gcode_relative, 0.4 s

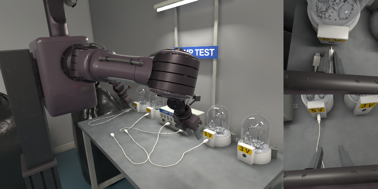R 469 -300 932, 48 0 -88, 0 -100 0, 37. L 588 436 844, 45 0 -89, 0 -100 0, 11. Base. Camera -113 -792 1329, 53 81 -26, 82 -57 -7

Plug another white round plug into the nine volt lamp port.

T2 G91 G1 X12.3 Y0.1 Z0.0 A0.0 B0.0 C0.0 S0.0
